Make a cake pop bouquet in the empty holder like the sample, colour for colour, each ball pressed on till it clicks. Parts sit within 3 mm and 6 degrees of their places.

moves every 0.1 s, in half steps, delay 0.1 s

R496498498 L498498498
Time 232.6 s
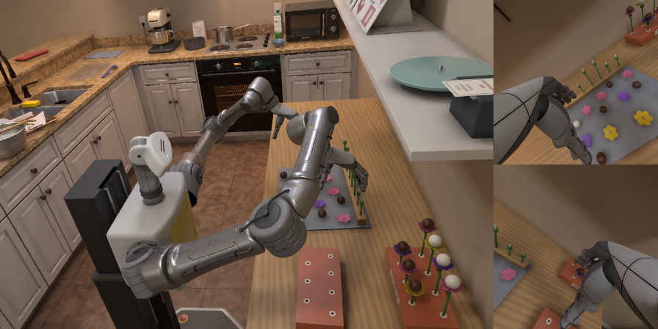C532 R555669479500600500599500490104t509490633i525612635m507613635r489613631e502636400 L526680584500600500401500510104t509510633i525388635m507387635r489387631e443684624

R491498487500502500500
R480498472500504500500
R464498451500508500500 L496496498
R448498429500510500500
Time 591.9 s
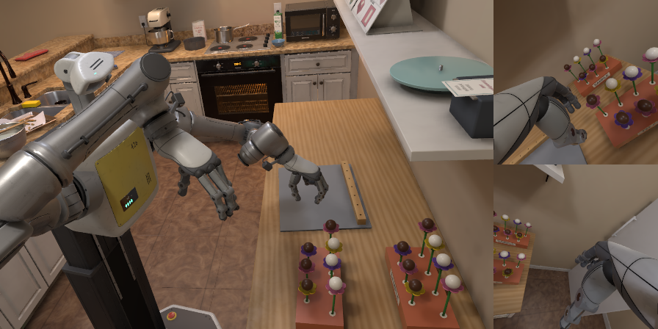C532 R470606393500600500581500441104t509490633i525612635m507613635r489613631e406569334 L529678478500600500402500518042t514478634i525420635m507420635r489457571e489663564

hold
hold
L498498500502500500500
hold
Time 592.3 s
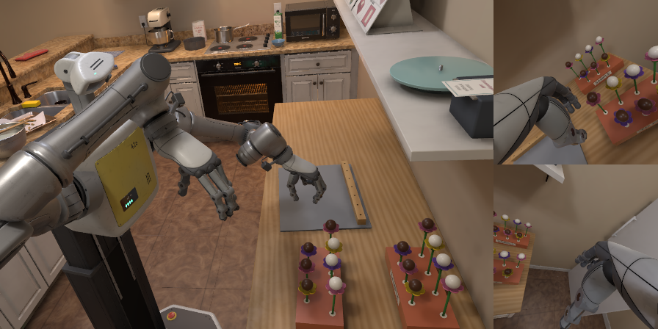C532 R470606393500600500581500441104t509490633i525612635m507613635r489613631e406569334 L528678478500600500401500516042t514478634i525420635m507420635r489457571e489663563

L498498502
hold
hold
L497504492500510500500
L495512484500518500500
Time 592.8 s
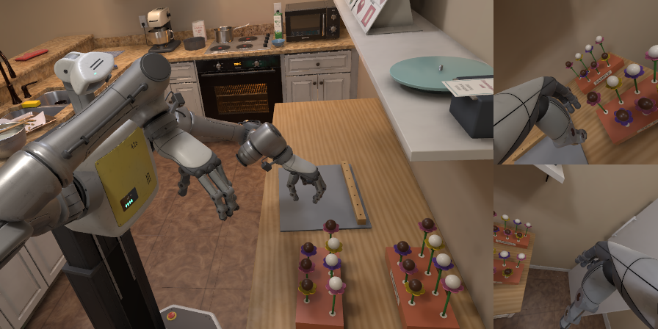C532 R470606393500600500581500441104t509490633i525612635m507613635r489613631e406569334 L528679478500600500402500519042t514478634i525420635m507420635r489457571e489663563

L496518478500524500500
L494524471498530500500
L493530465498534500500
L493536463500536498500
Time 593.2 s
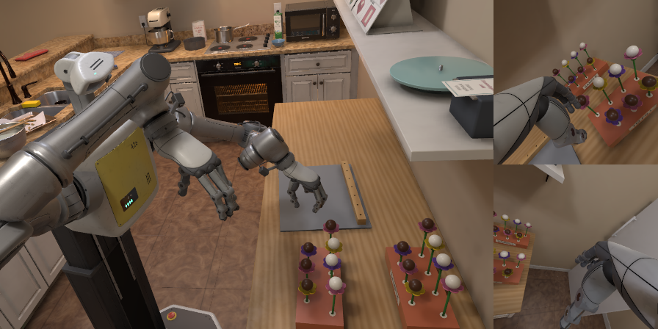C532 R470606393500600500581500441104t509490633i525612635m507613635r489613631e406569334 L527684471500600500408500540042t514478634i525420635m507420635r489457571e488665564

L493540463500538498500
L493544463498538500500
L493544465498536500500
L493544469498536500500
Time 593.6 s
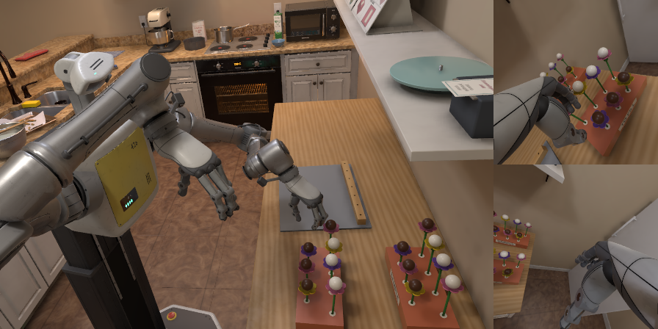C532 R470606393500600500581500441104t509490633i525612635m507613635r489613631e406569334 L527694464500600501423500563042t514478634i525420635m507420635r489457571e487667563

L494542477498534500500e498500502
L495538484498530500500
L497530492498524500500
L496524496498518500500
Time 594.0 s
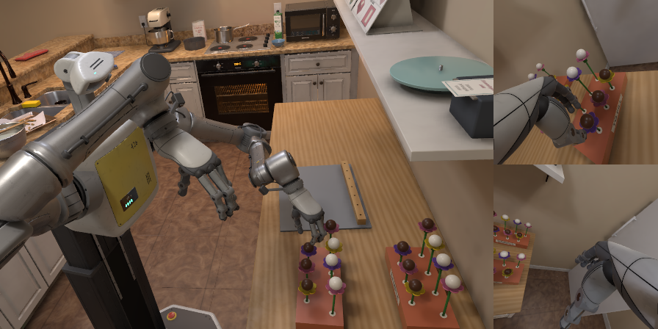C532 R470606393500600500581500441104t509490633i525612635m507613635r489613631e406569334 L526702459500600500439500579042t514478634i525420635m507420635r489457571e487667564

L498512500
hold
L498498502500500500500
hold
L498500500
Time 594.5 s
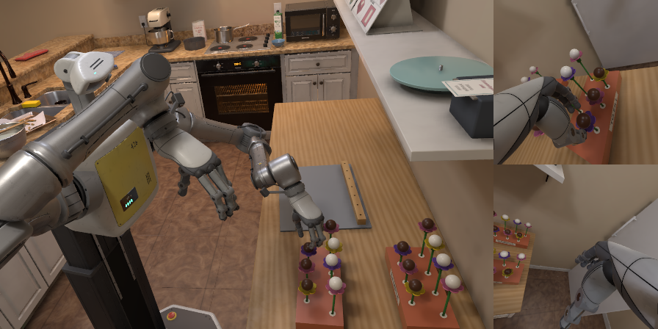C532 R470606393500600500581500441104t509490633i525612635m507613635r489613631e406569334 L526704459501600500442500581042t514478634i525420635m507420635r489457571e486667564

L498510500
L498518500
L498522502
L498520502
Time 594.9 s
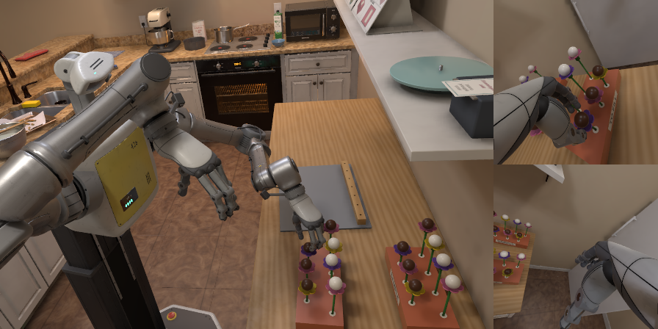C532 R470606393500600500581500441104t509490633i525612635m507613635r489613631e406569334 L526707459500600500442500581042t514478634i525420635m507420635r489457571e485669564

L495512506
L493502509
L493498507
L496498504
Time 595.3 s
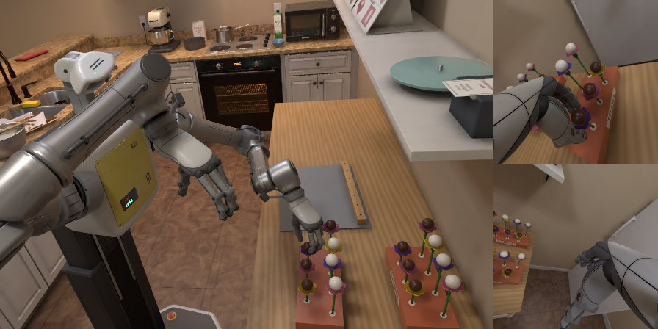C532 R470606393500600500581500441104t509490633i525612635m507613635r489613631e406569334 L525709460501600500442501581042t514478634i525420635m507420635r489457571e484670565

hold
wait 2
L496498502
L494498503
hold
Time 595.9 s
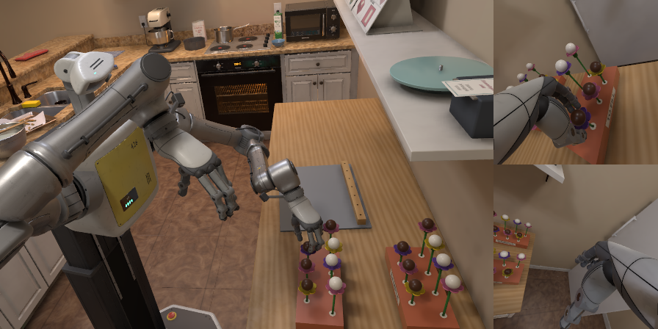C532 R470606393500600500581500441104t509490633i525612635m507613635r489613631e406569334 L525709461501600500442500581042t514478634i525420635m507420635r489457571e484670565

hold
L498498500
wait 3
L500498498
L501494494
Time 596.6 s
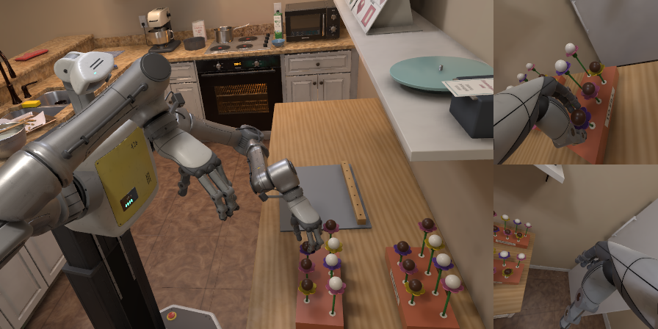C532 R470606393500600500581500441104t509490633i525612635m507613635r489613631e406569334 L525709461501600500442500581042t514478634i525420635m507420635r489457571e484670565

L500478496
L498460498
L497444490
L494434473
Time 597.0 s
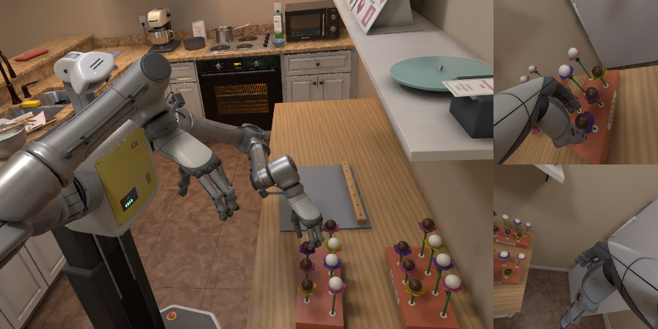C532 R470606393500600500581500441104t509490633i525612635m507613635r489613631e406569334 L525702459501600500442501581042t514478634i525420635m507420635r489457571e487667564

L490436451
L486446431
L485456414
L482468406
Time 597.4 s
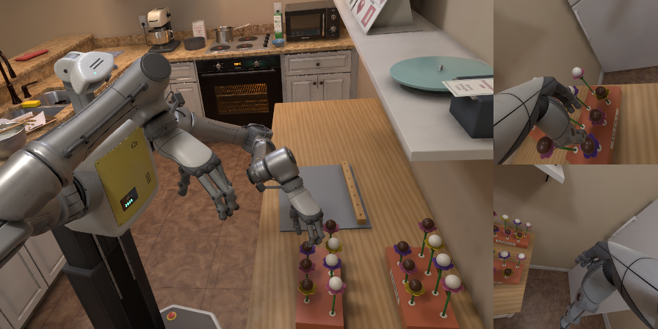C532 R470606393500600500580500441104t509490633i525612635m507613635r489613631e406569334 L523691448500600500442500581042t514478634i525420635m507420635r489457571e492664555

L482490406
L483514414
L487544437
L490566459
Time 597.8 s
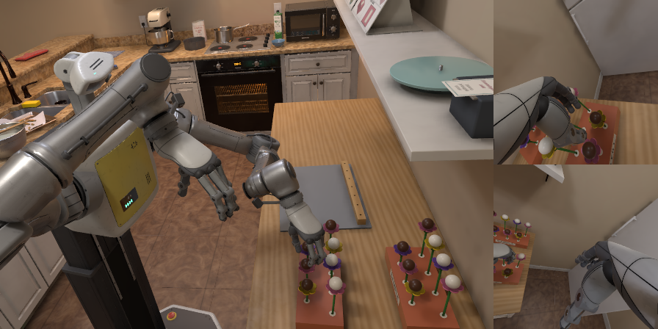C532 R470606392500600500581500441104t509490633i525612635m507613635r489613631e406569334 L520693426500600501442500581042t514478634i525420635m507420635r489457571e496666532

L494566481e483530486
L498548498498500500500
L498526504
hold
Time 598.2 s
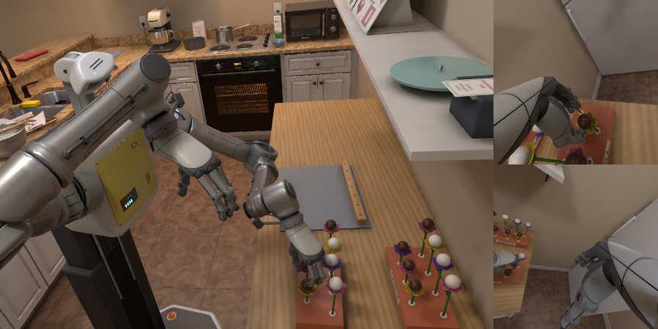C532 R470606393500600500581500441104t509490633i525612635m507613635r489613631e406569334 L520703424500600500442500581042t514478634i525420635m507420635r489457571e494670531

L498500502
hold
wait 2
L500498504
hold
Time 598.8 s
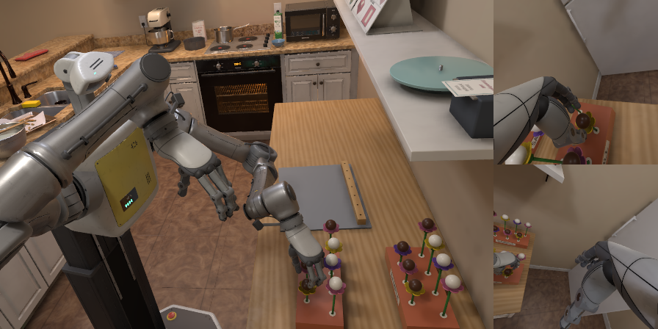C532 R470606393500600500581500441104t509490633i525612635m507613635r489613631e406569334 L520704424500600500442500581042t514478634i525420635m507420635r489457571e494671531

hold
hold
L500510502
L500520502
L500522502
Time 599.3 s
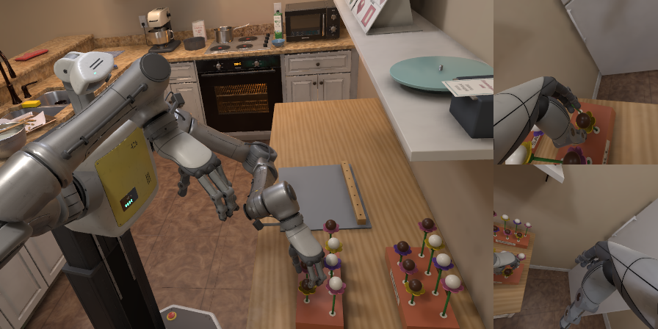C532 R470606393500600500581500441104t509490633i525612635m507613635r489613631e406569334 L520705424500600500442500581042t514478634i525420635m507420635r489457571e493672531

L498520504
L495512508
L493504509
L493498507
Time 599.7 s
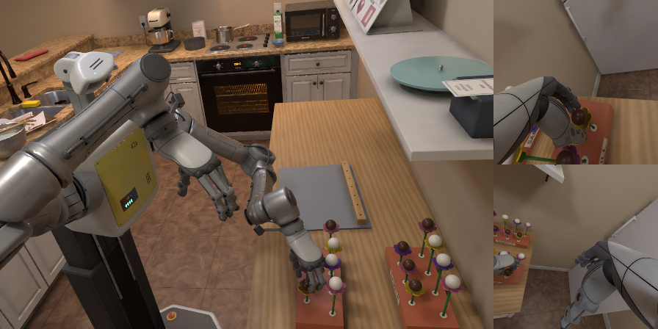C532 R470606393500600500581500441104t509490633i525612635m507613635r489613631e406569334 L520709425500600500442500581042t514478634i525420635m507420635r489457571e492674532

hold
hold
L500498502
hold
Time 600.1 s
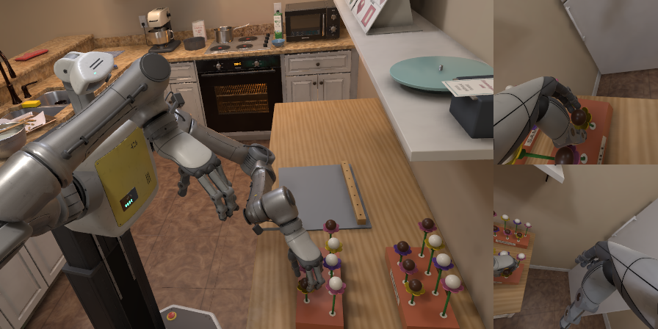C532 R470606393500600500581500441104t509490633i525612635m507613635r489613631e406569334 L519709425500600500442500581042t514478634i525420635m507420635r489457571e492674532

hold
hold
L498498504
hold
hold
L498498502
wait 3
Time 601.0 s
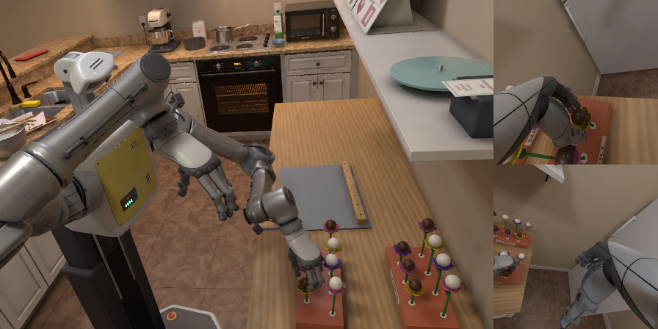C532 R470606393500600500581500441104t509490633i525612635m507613635r489613631e406569334 L519709425500600500442500581042t514478634i525420635m507420635r489457571e491674533

L498498504
L496498504
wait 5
L502496498
L502492496
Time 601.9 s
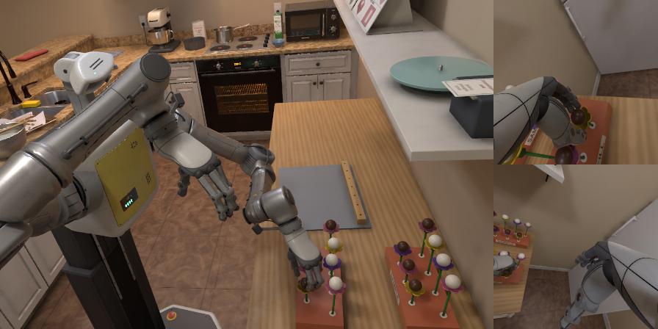C532 R470606393500600500581500441104t509490633i525612635m507613635r489613631e406569334 L519709425500600500442500581042t514478634i525420635m507420635r489457571e491674533

L500480498
L500464500
L500446500
L502434498
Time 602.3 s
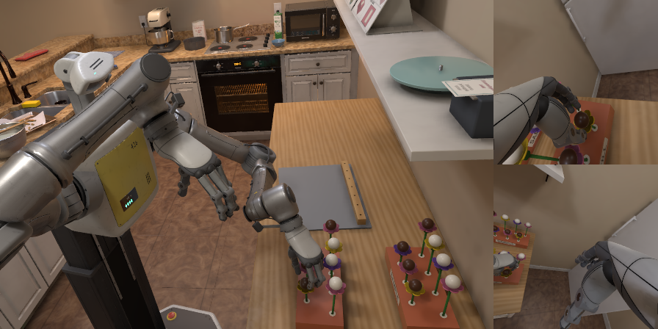C532 R470606393500600500581500441104t509490633i525612635m507613635r489613631e406569334 L519704425500600500442500581042t514478634i525420635m507420635r489457571e494670532

L509426493
L517426487
L532436475
L545454464
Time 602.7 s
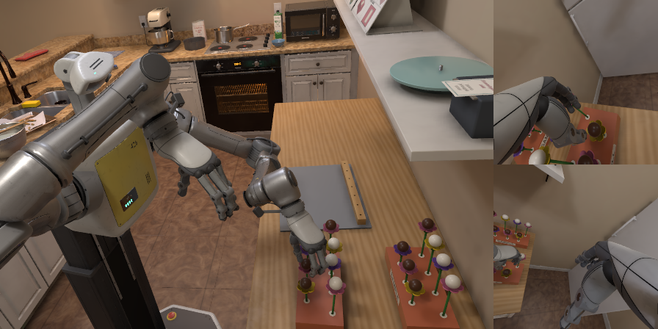C532 R470606393500600500581500441104t509490633i525612635m507613635r489613631e406569334 L523688422500600500442500581042t514478634i525420635m507420635r489457571e499662527

L556478455
L558498453
L543516466
L523524484
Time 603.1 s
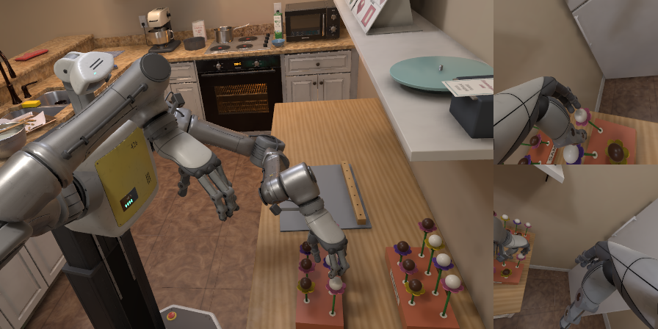C532 R470606393500600500580500441104t509490633i525612635m507613635r489613631e406569334 L533685414499600500442499581042t514478634i525420635m507420635r489457571e501657518

L508518497
hold
hold
L498498502
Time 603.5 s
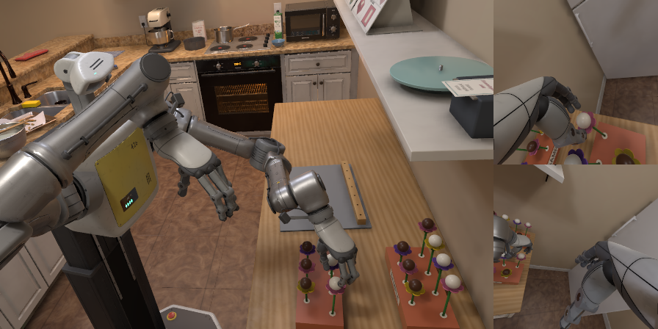C532 R469606393500600500581500441104t509490633i525612635m507613635r489613631e406569334 L537689411500600500442500581042t514478634i525420635m507420635r489457571e500658516

L498500502
L498510502
L498522502
L498522504e498506500
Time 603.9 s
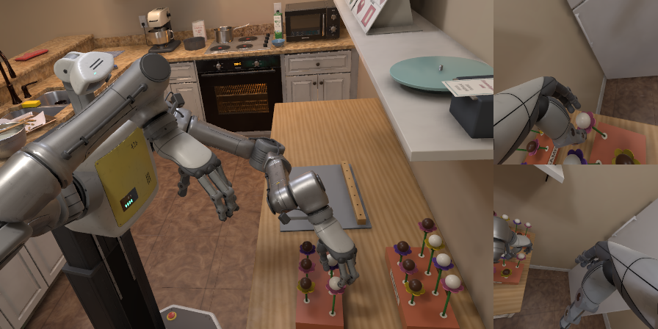C532 R470606393500600500581500441104t509490633i525612635m507613635r489613631e406569334 L537690411500600500442500581042t514478634i525420635m507420635r489457571e500659516

L497518506
L493510509
L491502513
hold
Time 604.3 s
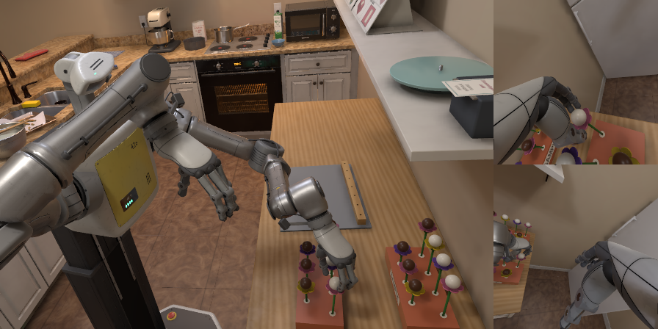C532 R470606393500600500581500441104t509490633i525612635m507613635r489613631e406569334 L536694411500600500442500581042t514478634i525420635m507420635r489457571e499660517

hold
hold
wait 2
L495498508
L493498509
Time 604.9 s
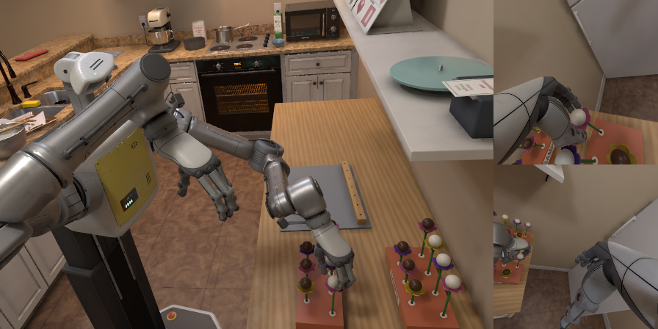C532 R470606393500600500581500441104t509490633i525612635m507613635r489613631e406569334 L536694412500600500442500581042t514478634i525420635m507420635r489457571e499661518

L493498507
hold
hold
hold
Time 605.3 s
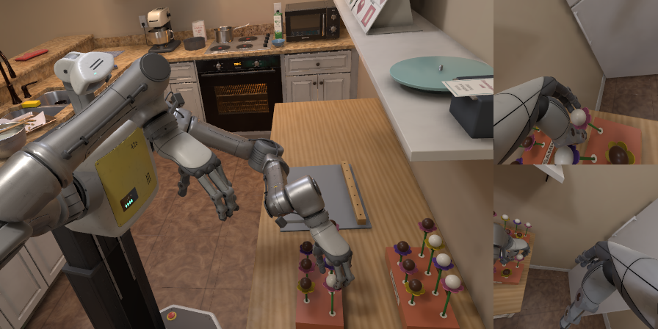C532 R470606393500600500581500441104t509490633i525612635m507613635r489613631e406569334 L535694413500600500442500581042t514478634i525420635m507420635r489457571e499661519

hold
L500496500
L502492496
L502482498
L500468502
L503460516
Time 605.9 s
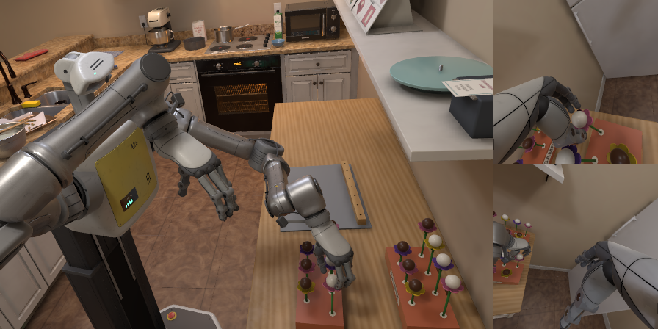C532 R470606393500600500581500441104t509490633i525612635m507613635r489613631e406569334 L535692413500600500442500581042t514478634i525420635m507420635r489457571e500659518

L505460533
L511470555
L515480576
L518490590
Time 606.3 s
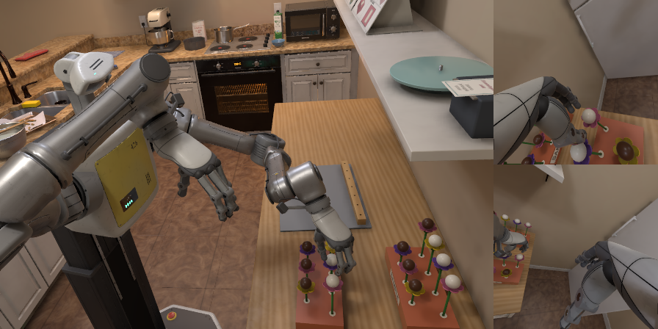C532 R469606392500600500581500441104t509490633i525612635m507613635r489613631e406569334 L537684421501600500442500581042t514478634i525420635m507420635r489457571e501656527

L522496596
L520506592
L517512582
L511520557
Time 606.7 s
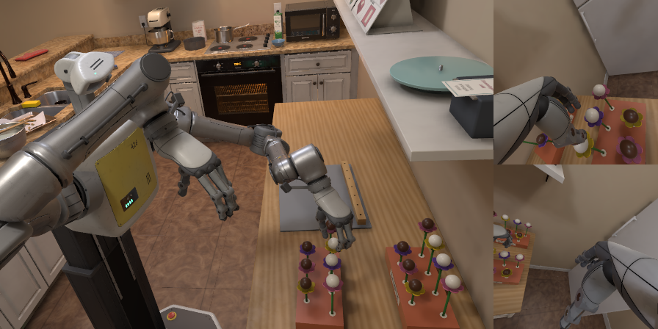C532 R470606393500600500581500441104t509490633i525612635m507613635r489613631e406569334 L542685440501600500442501581042t514478634i525420635m507420635r489457571e499657544

L505522533
L501514514
L500504504
hold
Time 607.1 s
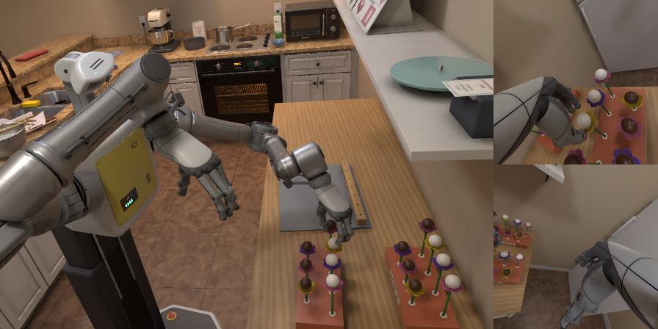C532 R470606393500600500580500441104t509490633i525612635m507613635r489613631e406569334 L543689447500600500442500581042t514478634i525420635m507420635r489457571e497658548

hold
hold
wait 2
L496498500
hold
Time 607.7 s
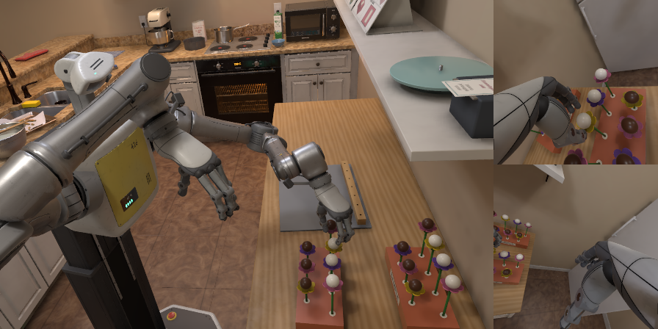C532 R470606393500600500581500441104t509490633i525612635m507613635r489613631e406569334 L543688446500600500442500581042t514478634i525420635m507420635r489457571e498658548

hold
hold
L500512502e500500498
L500524502
L498524502
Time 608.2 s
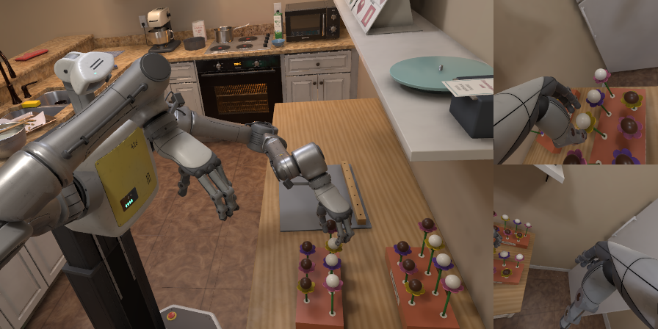C532 R470606393500600500581500441104t509490633i525612635m507613635r489613631e406569334 L543690446500600500442500581042t514478634i525420635m507420635r489457571e497659548

L496518504
L493510509
L491502513
hold
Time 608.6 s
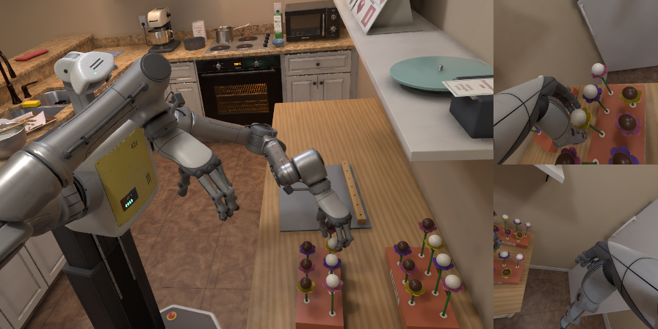C532 R470606393500600500581500441104t509490633i525612635m507613635r489613631e406569334 L542694447500600500442500581042t514478634i525420635m507420635r489457571e496660550

L496498504
hold
hold
hold
hold
